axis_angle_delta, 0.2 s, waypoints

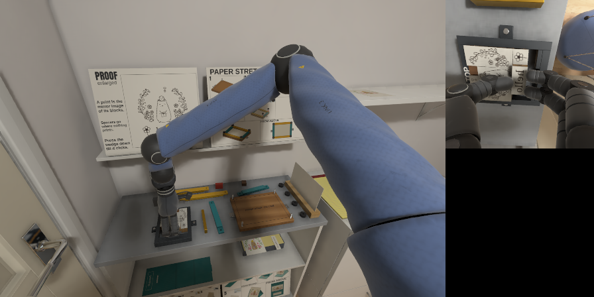R 654 34 41, 1 0 -100, -100 8 -1, 18, tips 0 -22 159, 15 19 160, -15 18 160. Base. Head -16 28. Camera 145 -27 639, 85 -24 -47, -27 -96 0

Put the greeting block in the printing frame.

position: 0.1 -0.1 -0.3; gripper: 0.3; thumb: 0.0 0.6 -0.3; index: 0.0 -0.3 -0.2; middle: 0.0 -0.5 -0.2
base: 0.0 0.0 0.0
